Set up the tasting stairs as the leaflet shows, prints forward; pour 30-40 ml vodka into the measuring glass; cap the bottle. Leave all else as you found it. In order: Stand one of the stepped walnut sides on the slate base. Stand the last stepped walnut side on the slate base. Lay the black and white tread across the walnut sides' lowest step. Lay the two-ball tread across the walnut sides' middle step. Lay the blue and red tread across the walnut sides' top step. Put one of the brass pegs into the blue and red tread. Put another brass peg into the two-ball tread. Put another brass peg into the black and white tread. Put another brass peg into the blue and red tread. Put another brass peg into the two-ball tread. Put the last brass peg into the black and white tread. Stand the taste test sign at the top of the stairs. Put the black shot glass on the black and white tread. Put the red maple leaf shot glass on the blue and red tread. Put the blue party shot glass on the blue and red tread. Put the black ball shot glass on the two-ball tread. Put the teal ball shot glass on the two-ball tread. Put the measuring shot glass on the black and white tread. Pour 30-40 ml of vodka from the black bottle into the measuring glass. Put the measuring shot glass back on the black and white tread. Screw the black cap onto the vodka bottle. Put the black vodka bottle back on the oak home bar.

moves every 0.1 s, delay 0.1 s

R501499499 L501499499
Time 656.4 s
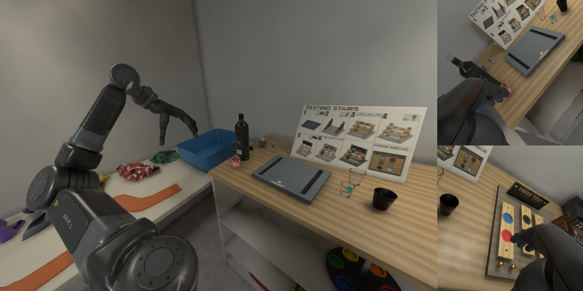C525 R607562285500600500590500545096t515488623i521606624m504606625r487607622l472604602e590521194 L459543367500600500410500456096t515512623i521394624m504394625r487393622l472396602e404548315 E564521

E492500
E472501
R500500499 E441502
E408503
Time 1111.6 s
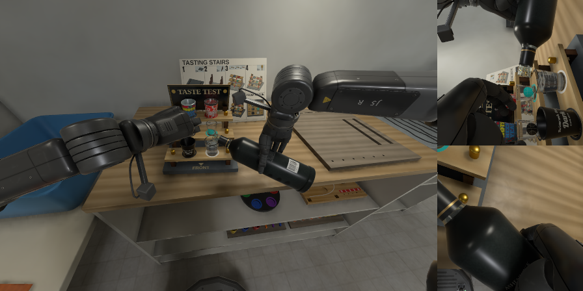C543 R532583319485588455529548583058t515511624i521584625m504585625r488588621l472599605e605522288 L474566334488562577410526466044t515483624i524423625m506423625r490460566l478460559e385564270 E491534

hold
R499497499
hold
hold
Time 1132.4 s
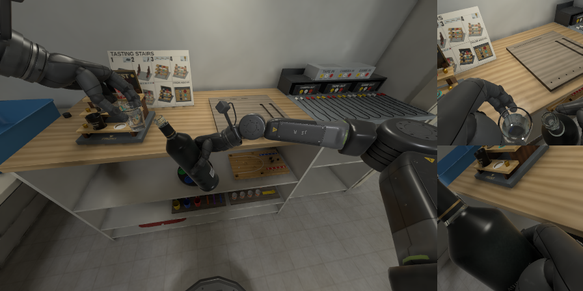C543 R478587321441553439443527578058t513511624i520584625m504585626r487589622l472599605e595550304 L448543325551586499499500400039t515481624i524426625m506428625r489457556l478458551e387565271 E491534

hold
hold
L501499499500500501500e498496498
L502498498500500503500e497492498
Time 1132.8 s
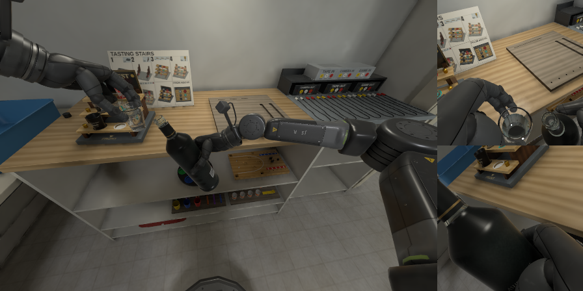C543 R478587321441553439443527578058t513511624i520584625m504585626r487589622l472599605e595550304 L448543325551586499499500400039t515481624i524426625m506428625r489457556l478458551e387565271 E491534

L503497498500500505500e497489499
L504497498501500506500e500487501
L505497499501500508500e501485502
L506497498500500509500e502482503
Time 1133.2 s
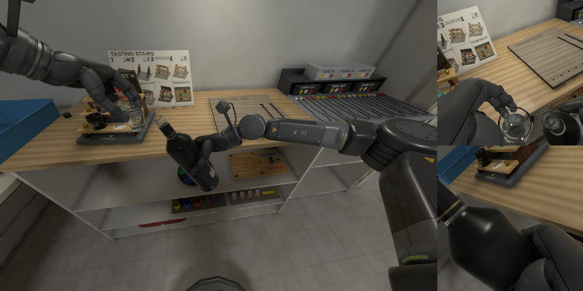C543 R478587321441553439443527578058t513511624i520584625m504585626r487589622l472599605e595550304 L449543325546589499499500400039t515481624i524426625m506428625r489457556l478458551e386561270 E491534

L508498498500500510500e502479503
L509497498501500510500e503476502
L509497498501500510500e503480502
L508497498501500510500e506481504
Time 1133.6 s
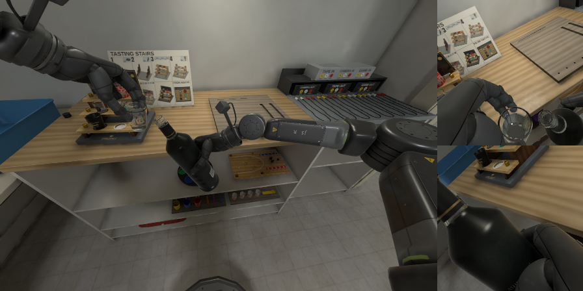C543 R478587321441553439443527578058t513511624i520584625m504585626r487589622l472599605e594550304 L451543325534594499498500400039t515481624i524426625m506428625r489457556l478458551e387553271 E491534

L508499499500500510500e507483505
L508498499500500509500e507482504
L507498498500500507500e505485502
L505498498501500506500e503487500
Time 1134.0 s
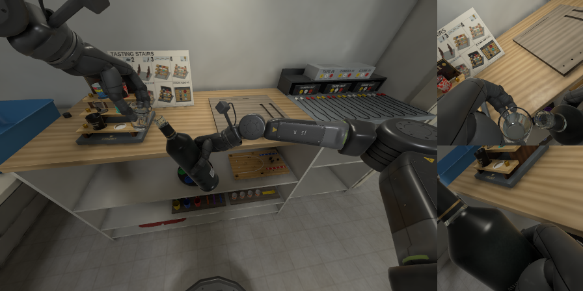C543 R478587321441553439443527578058t513511624i520584625m504585626r487589622l472599605e594550304 L454543325519598500498500400039t515481624i524426625m506428625r489457556l478458551e389545273 E491534

L503499498501500505500e503489500
L502499498500500504500
hold
L501498499
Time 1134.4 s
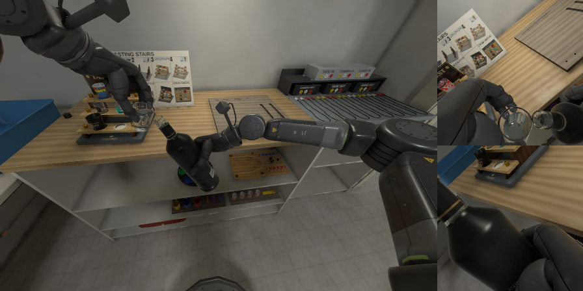C543 R478587322441553439443527578058t513511624i520584625m504585626r487589622l472599605e594551304 L455543325511599500499500400039t515481624i524426625m506428625r489457556l478458551e390541273 E491534

hold
hold
hold
hold
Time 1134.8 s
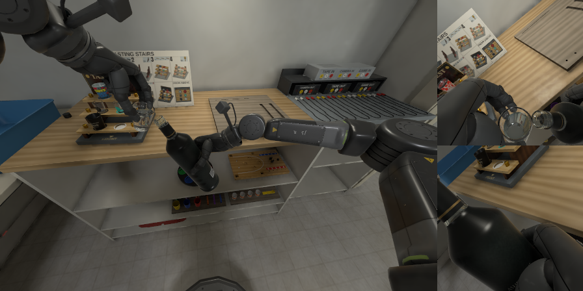C543 R478587322441553439443527578058t513511624i520584625m504585626r487589622l472599605e594550304 L455543325511599500499500400039t515481624i524426625m506428625r489457556l478458551e391540273 E491534

hold
hold
hold
hold
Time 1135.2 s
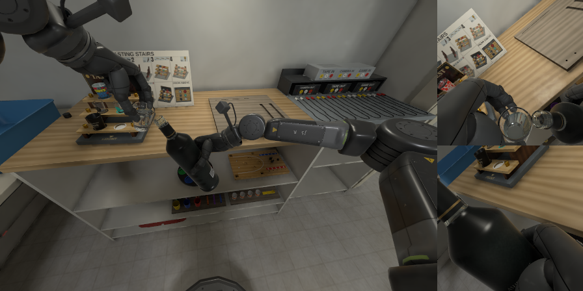C543 R478587322441553439443527578058t513511624i520584625m504585626r487589622l472599605e594550304 L455543325511599500498500400039t515481624i524426625m506428625r489457556l478458551e391540273 E491534

Lm501507498
hold
L501498499501500501500
L501498499501500502500e500496499
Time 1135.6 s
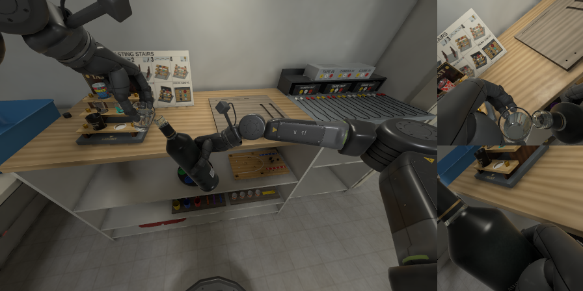C543 R478587322441553439443527578058t513511624i520584625m504585626r487589622l472599605e594550304 L455543325511599500498500400039t515481624i524426625m507428625r489457556l478458551e391540273 E491534

L502498498501500503500e500492498
L502498498500500503500e501490498
L502499498500500503500e501491498
L501498499500500503500e501491498
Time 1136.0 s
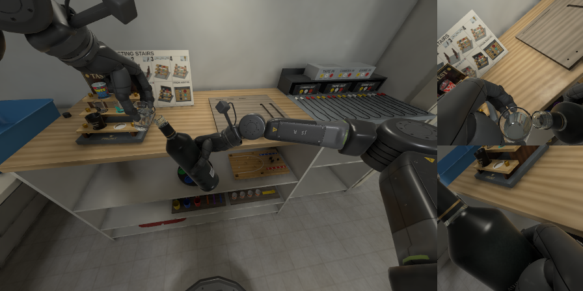C543 R478587321441553439443527578058t513511624i520584625m504585626r487589622l472599605e594550304 L455543325507600500498501400039t515481624i524426625m507428625r489457556l478458551e391537272 E491534

L501499499500500503500
L501499499500500502500
L501498499501500502500
L501498498501500502500
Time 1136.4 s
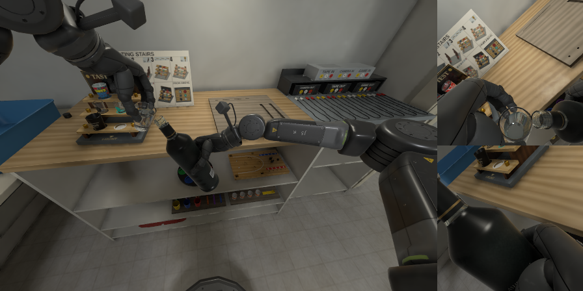C543 R478587322441553439443527578058t513511624i520584625m504585626r487589622l472599605e594551304 L456544325504600500498500400039t515481624i524426625m507428625r489457556l478458551e391535272 E491534

hold
hold
hold
Lt503481496
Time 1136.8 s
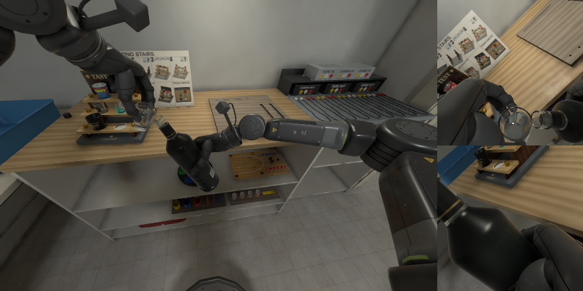C543 R478587322441553439443526578058t513511624i520584625m504585626r487589622l472599605e594551304 L456543325502600501498501400039t515481624i524426625m507428625r489457556l478458551e392535272 E491534

hold
L499499498
hold
hold
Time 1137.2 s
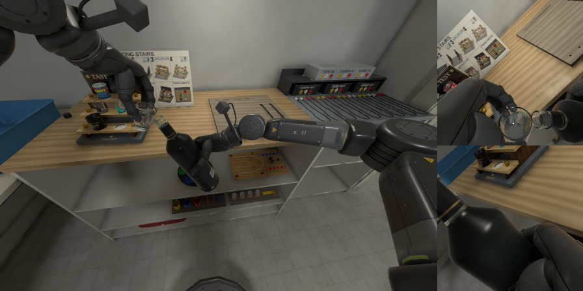C543 R478587322441553439443527578058t513511624i520584625m504585626r487589622l472599605e594551304 L456544325502600501498501400039t516481624i524426625m507428625r489457556l478458551e392535272 E491534

hold
hold
hold
hold
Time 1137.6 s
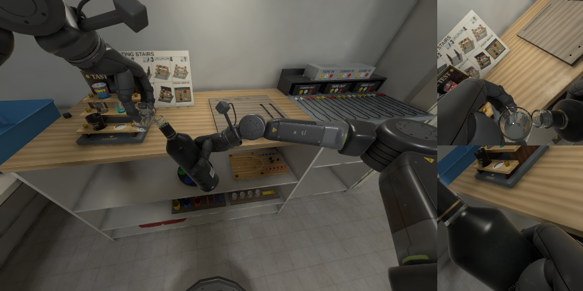C543 R478587322441553439443527578058t513511624i520584625m504585626r487589622l472599605e594551304 L455544325502600501498501400039t516481624i524426625m507428625r489457556l478458551e392535272 E491534

hold
hold
hold
hold
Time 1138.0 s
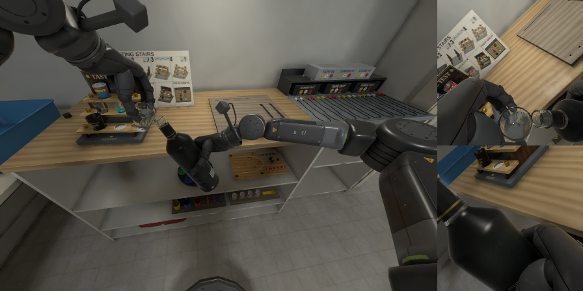C543 R478587322441553439443527578058t513511624i520584625m504585626r487589622l472599605e594551304 L455544325502600501498501400039t516481624i524426625m507428625r489457556l478458551e392535272 E491534

Rt507537492m501486497
hold
hold
L501499499500500501500
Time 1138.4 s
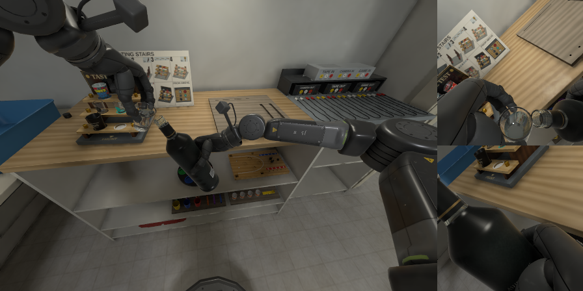C543 R478587322441553439443527578058t514511624i520584625m504585626r487589622l472599605e594551304 L455544325502600501498501400039t516481624i524426625m507428625r489457556l478458551e392535272 E491534

hold
L501498498500500502500
L500498498
L500498498500500501500
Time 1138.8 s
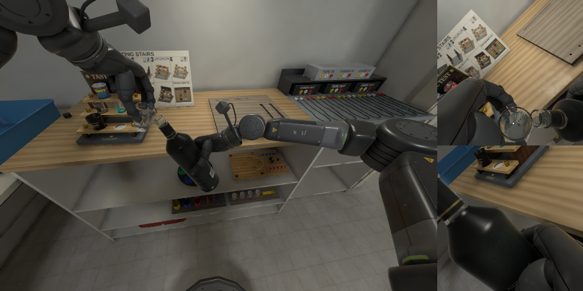C543 R478587322441553439443527578058t514511624i520584625m504585626r487589622l472599605e594551304 L456544325500600501498501400039t516481624i524426625m507428625r489457556l478458551e392534272 E491534

L500499499500500501500e499495498
Le499494496
hold
hold
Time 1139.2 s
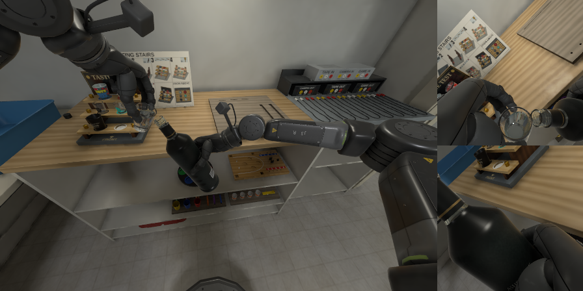C543 R478587322441553439443526578058t514511624i520584625m504585626r487589622l472599605e594551304 L456544325499600501498501400039t516481624i524426625m507428625r489457556l478458551e392533272 E491534

hold
hold
hold
hold
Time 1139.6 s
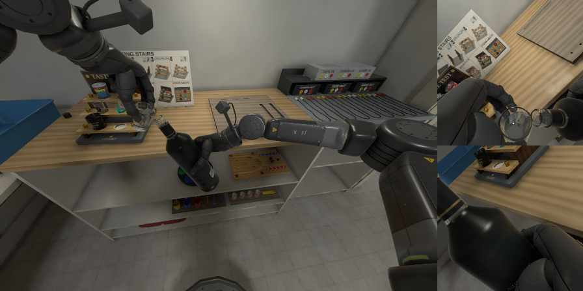C543 R478587322441553439443526578058t514511624i520584625m504585626r487589622l472599605e594550304 L455544325499600501498500400039t516481624i524426625m507428625r489457556l478458551e392532271 E491534

hold
Rt505537492
hold
hold
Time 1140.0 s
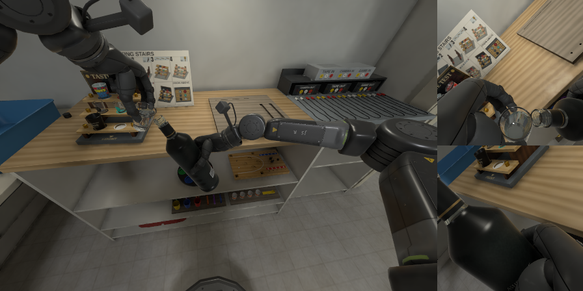C543 R478587322441553439443526578058t514511624i520584625m504585626r487589622l472599605e594550304 L456544325499600501498500400039t516481624i524426625m507428625r489457556l478458551e392532271 E491534

hold
hold
hold
hold
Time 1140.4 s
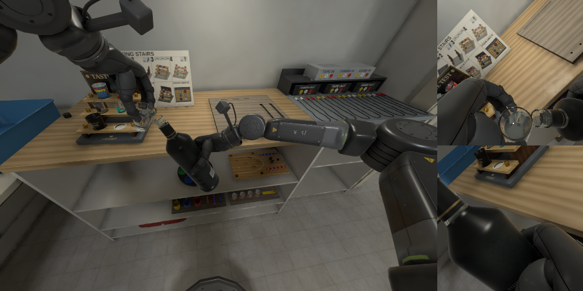C543 R478587322441553439443527578058t513511624i520584625m504585626r487589622l472599605e594550304 L456544325499600500498500400039t516481624i524426625m507428625r489457556l478458551e392532271 E491534

L501498498500500501500
hold
L501498498500500502500t501481496m499507498
hold
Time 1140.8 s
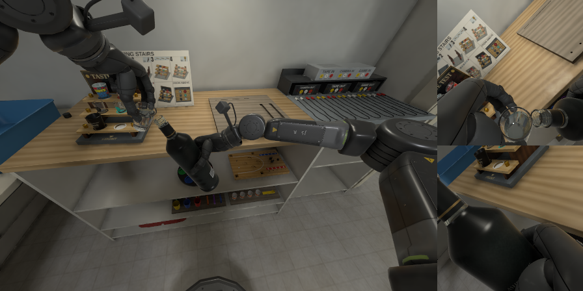C543 R478587322441553439443527578058t513511624i520584625m504585626r487589622l472599605e594550304 L456544325498600500498500400039t516481624i524426625m507428625r489457556l478458551e392532272 E491534

hold
hold
hold
hold
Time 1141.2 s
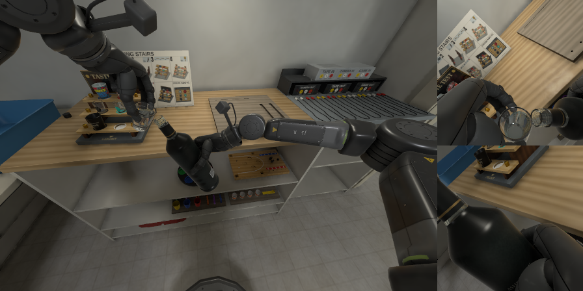C543 R478587322441553439443527578058t513511624i520584625m504585626r487589622l472599605e594550304 L456544325497600500498500400039t515481624i524426625m506428625r489457556l478458551e393532272 E491534

hold
hold
hold
hold
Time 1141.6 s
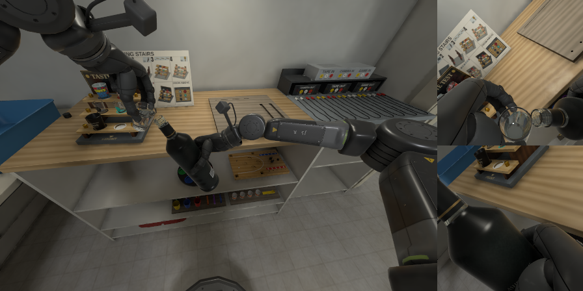C543 R478587322441553439443527578058t513511624i520584625m504585626r487589622l472599605e594550304 L456544325497600500498500400039t515481624i524426625m506428625r489457556l478458551e393532272 E491534

hold
hold
L500498499500500501500
hold
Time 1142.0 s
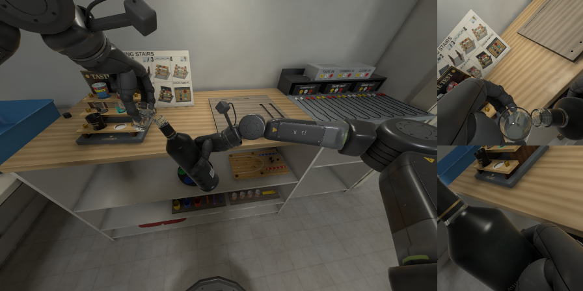C543 R478587322441553439443527578058t513511624i520584625m504585626r487589622l472599605e594550304 L456544325497600500498500400039t515481624i524426625m506428625r489457556l478458551e393532272 E491534

L501499498501500501500
L501499498501500501500e501494498
L500498498500500501500
hold
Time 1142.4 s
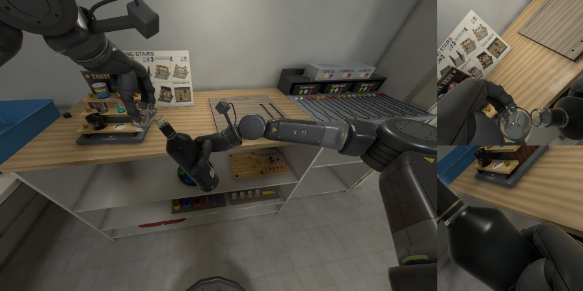C543 R478587322441553439443527578058t513511624i520584625m504585626r487589622l472599605e594550304 L456544325495600501498501400039t515481624i524426625m506428625r489457556l478458551e393531272 E491534

L500499499
hold
hold
hold
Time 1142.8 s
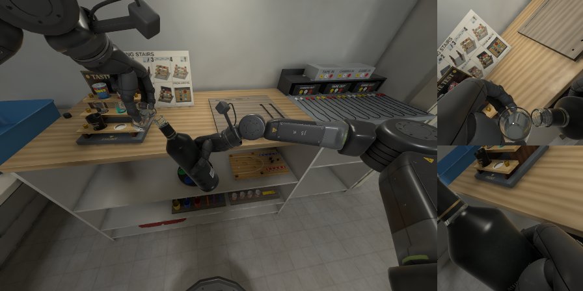C543 R478587322441553439443527578058t513511624i520584625m504585626r487589622l472599605e594551304 L456544325495600500498500400039t515481624i524426625m506428625r489457556l478458551e393530271 E491534

hold
hold
hold
hold
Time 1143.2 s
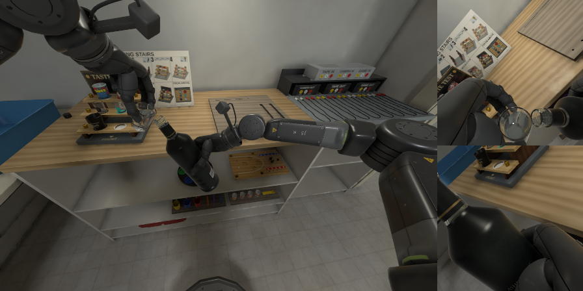C543 R478587322441553439443527578058t513511624i520584625m504585626r487589622l472599605e594551304 L456544325495600500498500400039t515481624i524426625m506428625r489457556l478458551e393530271 E491534

hold
hold
hold
hold
